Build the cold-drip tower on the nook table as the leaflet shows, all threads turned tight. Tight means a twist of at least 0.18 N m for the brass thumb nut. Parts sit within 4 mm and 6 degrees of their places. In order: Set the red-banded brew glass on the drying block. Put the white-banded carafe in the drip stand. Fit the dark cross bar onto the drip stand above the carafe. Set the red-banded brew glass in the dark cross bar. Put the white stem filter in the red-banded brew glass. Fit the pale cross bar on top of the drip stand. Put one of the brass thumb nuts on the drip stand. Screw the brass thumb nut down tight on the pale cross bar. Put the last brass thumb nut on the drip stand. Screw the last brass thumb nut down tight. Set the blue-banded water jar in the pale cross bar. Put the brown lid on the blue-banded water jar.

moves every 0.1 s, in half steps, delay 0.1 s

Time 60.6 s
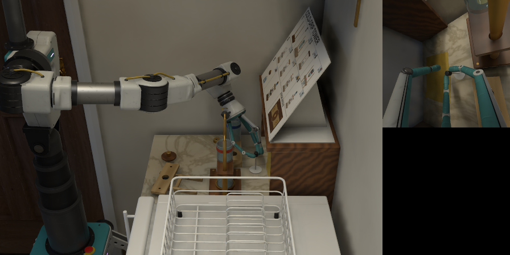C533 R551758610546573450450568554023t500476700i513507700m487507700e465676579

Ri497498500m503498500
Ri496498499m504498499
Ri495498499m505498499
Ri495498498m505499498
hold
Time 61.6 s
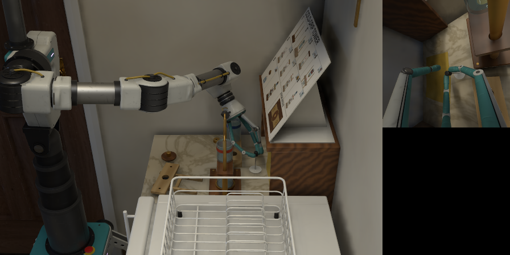C533 R550757610546573450450568554021t500476700i512507699m489507699e465676579

R480416509500496500500
R467398514502494502500
R453386522502490502500
R449380522502488504500
R447376517502486504500
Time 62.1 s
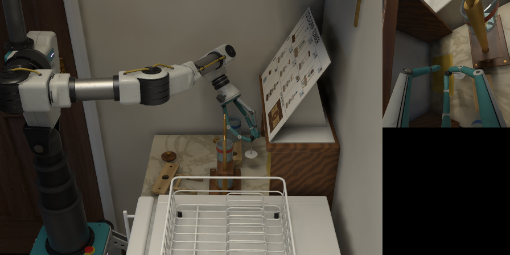C533 R546740613548574453447567552021t500476700i512507699m489507699e467666573

R458376506502482504500
R473378489502478504500
R489394475502478504500
R503416470500480502500
R507442476500486502500
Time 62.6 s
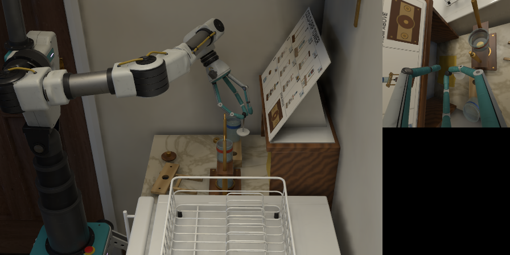C533 R540717612552576461439565546021t500476700i512507699m489507699e467652560

R509464482500490500500
R505470480500490500500
R503466472500484500500
R492460454502474500500
R475458439502464500500
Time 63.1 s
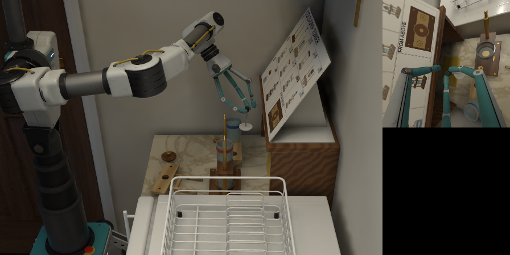C533 R542709607555576466435565539021t500476700i512507699m489507699e466647552

R454468428502456500500
R434480427500452498500
R419494432498452496500
R413504440498456494500
R418508452498462494500e435508389
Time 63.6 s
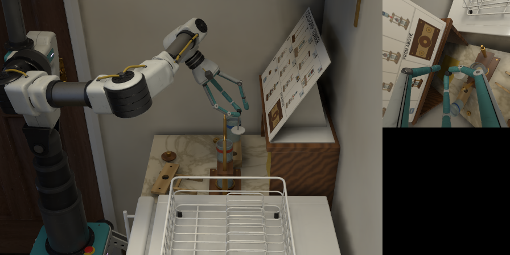C533 R532704594564575485427566518021t500476700i512507699m489507699e458645524

R434510465498472496500e446506415
R455506478498482498500
R476504491498490498500
R490502498498496500500
hold
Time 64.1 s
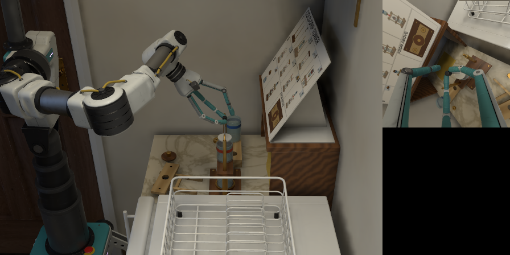C533 R522706588568573495427568506021t500476700i512507699m489507699e448645508

hold
hold
hold
R498496502
hold
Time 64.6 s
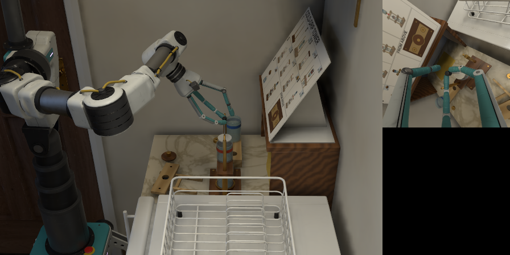C533 R522706588568574495427568505021t500476700i512507699m489507699e448646507

hold
hold
R498510502502500500500
R498522502502500502500
R498530502
R498528502
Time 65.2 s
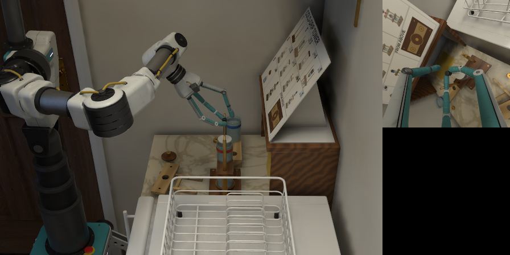C533 R522708588567574495426567506021t500476700i512507699m489507699e448646507

R498518502
hold
hold
hold
hold
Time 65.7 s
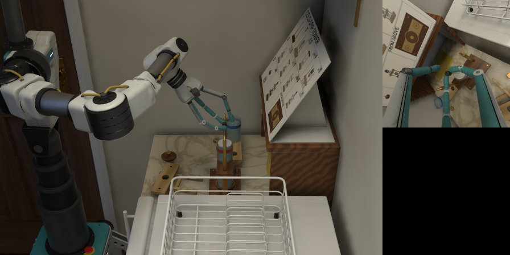C533 R522711588567574495426567506021t500476700i512507699m489507699e448649507

hold
hold
R498516502
R498534502
R498552504
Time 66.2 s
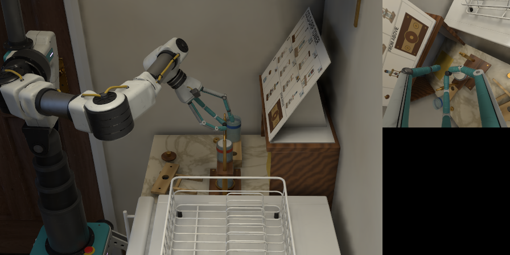C533 R522713588567574495426567506021t500476700i512507699m489507699e448649507

R498558504
R498556504
R498548502e500522498
R498532502
hold
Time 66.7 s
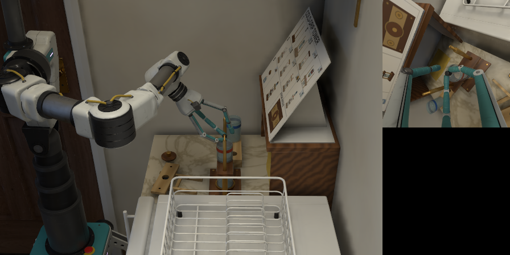C533 R522724588567574495426567506021t500476700i512507699m489507699e449655507

hold
hold
hold
Ri507504500m493504500
Ri505503499m495503499
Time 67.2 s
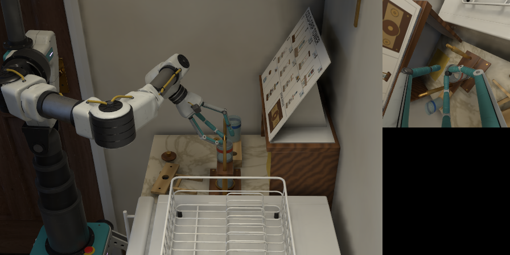C533 R522725588567574495426567506022t500476700i512507699m488507699e449655508

Ri505503498m495503498
Ri508504500m492504500
Ri507504501m493503501
Rm495502502
hold
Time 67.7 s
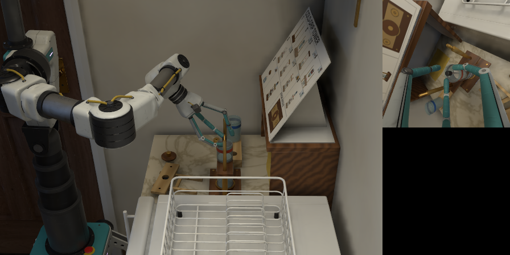C533 R522725588567574495426567506038t500476700i523513699m478513699e449655508

Ri500500501
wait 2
R484482503t500493500i503502500m496502500
R468468504t500487500i508505500m491505500
R444452507t500483500i513507500m487507500
R423456510500502500500t500483500i515508500m486508500
R409488516500506498500t500483500i515509500m485509500e502492506
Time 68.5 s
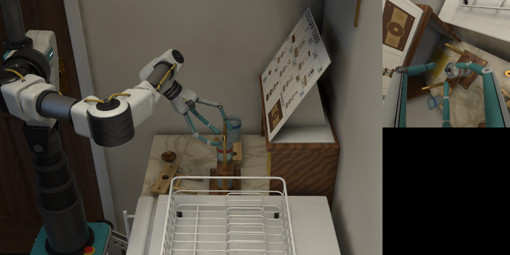C533 R517720589567574496426567506065t500460700i533519700m466519700e448653507

R401528521500510498500t500483500i515509500m485509500e515510523
R401566525498514498500t500484500i515509500m485509500e530530538
R405584525498514500500t500484500i515509500m485509500
R407594525498516500500t500484500i515509500m485509500
R407594525500514498500t500483500i515509500m485509500
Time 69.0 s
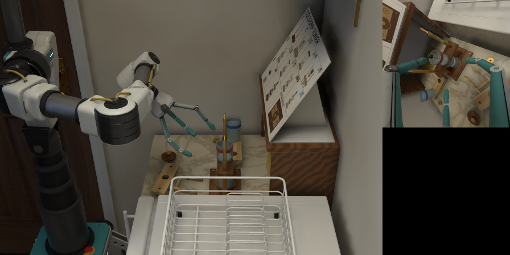C533 R498729592567573490427568511121t500433700i558534700m442534700e452655511

R407596525500514498500t500483499i515508499m485508499e536558572
R407594527500514498500t500483499i515508499m485508499e542536590
R413590526498514498500t500485500i513507500m487507500e545516606
R419584524498514498500i508505500m492505500e542510614
R435566517i503502500e531502600
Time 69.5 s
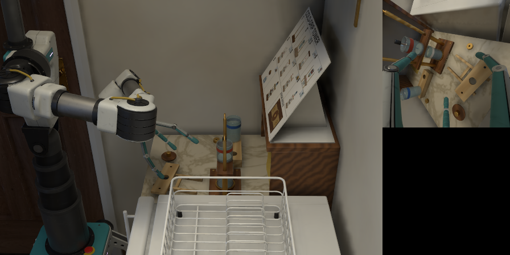C533 R479748596567572484430569518175t500405699i582547700m418547699e460666528

R451548512500508500500e522494575
R472528507e512492547
hold
hold
hold
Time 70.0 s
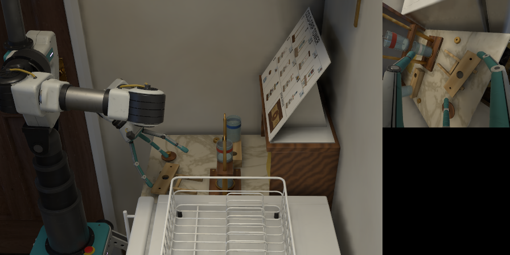C533 R472756598567572481431570521175t500403700i583548699m417548699e465666543

hold
Rt500498498i512507494m488507494
Rt500503500
Rt500505501i511506495m490506495
Rt500508502i505503498m495503498
Rt500506501
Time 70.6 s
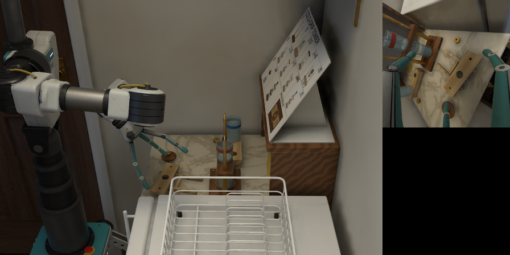C533 R472757598567572481431569521175t500406700i595555694m405555694e465665543

Rt500505501
Rt500505501
Rt500505500
Rt500504500
Rt500504500
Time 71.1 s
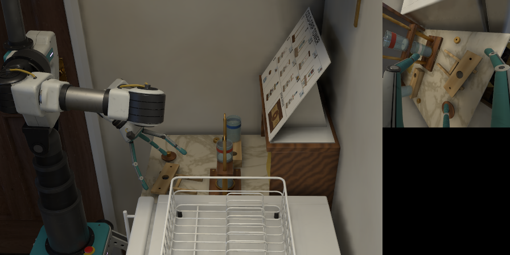C533 R472757598567572481431569521175t500416701i598556693m403556693e465665543

Rt500506500
hold
Rt500506500
Rt500506500
R502502500t500506500
R512512497t500506500
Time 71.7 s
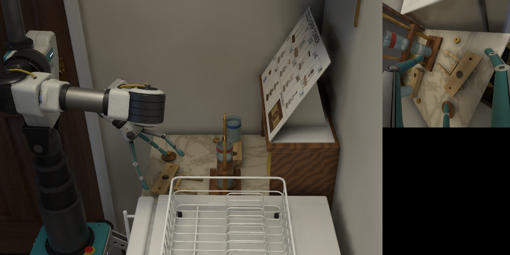C533 R472757598567572481431569521175t500427701i598556693m403556693e465665544

R522524493498500500500t500505500
R533532490t500505499
R533534490t500505499
R528530491t500505499
R520522495t500505499
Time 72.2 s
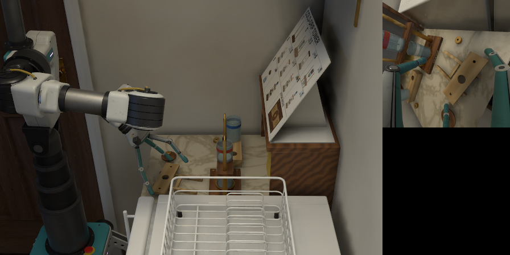C533 R477762596566572480431569520175t500436700i597556693m403556693e465667541

hold
Rt500501500
hold
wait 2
Ri494496503m506496503
Ri492495504m509495504
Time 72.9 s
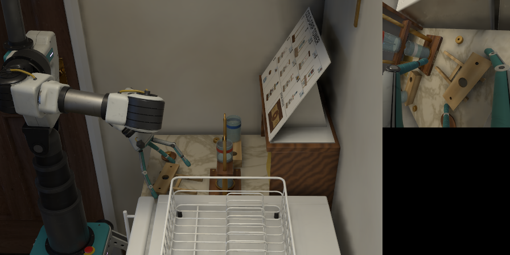C533 R479764595566572480431569520175t500439700i597556693m403556693e464668540

Ri492495504m508495504
Ri494497503m507496503
Ri495497502m506497502
Ri496498501
Rm506498502
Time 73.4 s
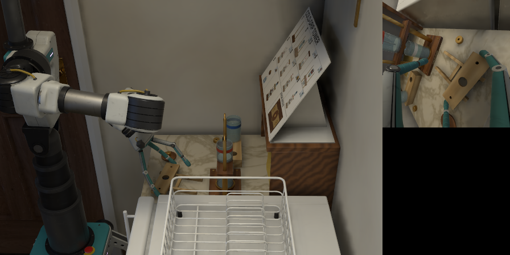C533 R479764595567572480431569520163t500439700i589550698m413550698e464668540

Ri497500500m507497502
hold
Ri496499502m506498502
Ri494497503m503501501
Ri493497503
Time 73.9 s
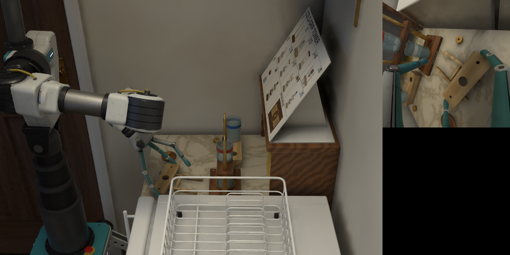C533 R479764595567572480431569520162t500439700i590551696m415548698e464668540

hold
hold
Ri492498502m507497502
hold
Ri493499502
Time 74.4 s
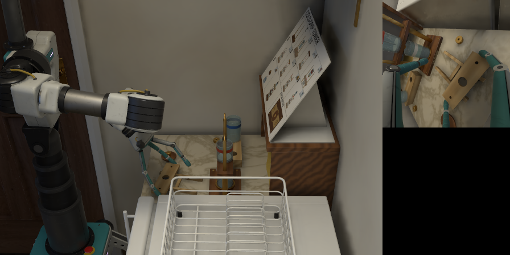C533 R479764595567572480431569520161t500439700i588549697m413549697e464668540

hold
Rm507499502
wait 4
R500474502
R504450500e499458488
R516418497500498500500
R530402493500496500500
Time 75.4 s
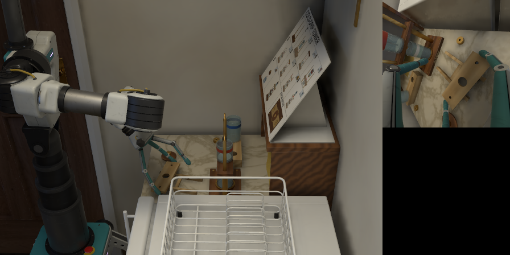C533 R480761596567572480431570520161t500439700i588549697m413548697e464666539

R549386490500492500500
R561380487500490500500e465398430
R569376485500486500500e454394426
R573374486500486500500
R575374486500486500500
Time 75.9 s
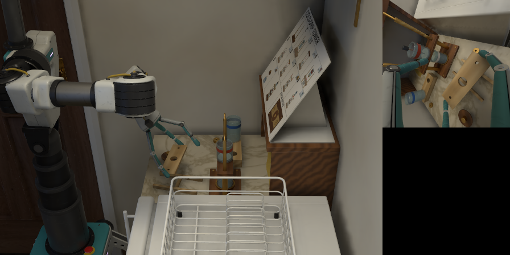C533 R489740593567572484430569517161t500439700i588549697m413548697e460647529

R575376484500486500500
R577374484500486500500
R575374484500486498500e441440441
R571378485500488498500
R567388487500488498500
